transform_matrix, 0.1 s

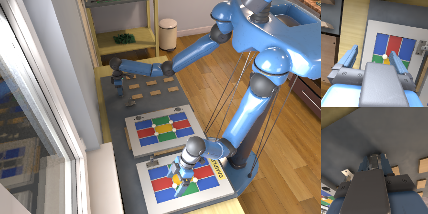R 654 -375 39, 0 0 -100, -18 -98 0, 36. L 527 399 147, 42 17 -89, 4 -99 -17, 94. Base. Camera 701 870 1152, -17 -67 -72, -96 26 -1
right matrix: 0.985 -0.175 0.000 0.654 -0.175 -0.985 0.000 -0.375 0.000 0.000 -1.000 0.039; gripper: 0.036
left matrix: 0.904 0.037 0.425 0.527 -0.039 -0.985 0.168 0.399 0.425 -0.168 -0.890 0.147; gripper: 0.094
base: 0.000 0.000 0.000

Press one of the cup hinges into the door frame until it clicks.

right matrix: 0.985 -0.175 0.000 0.654 -0.175 -0.985 0.000 -0.375 0.000 0.000 -1.000 0.040; gripper: 0.000
left matrix: 0.905 0.037 0.425 0.527 -0.038 -0.985 0.167 0.399 0.425 -0.167 -0.890 0.147
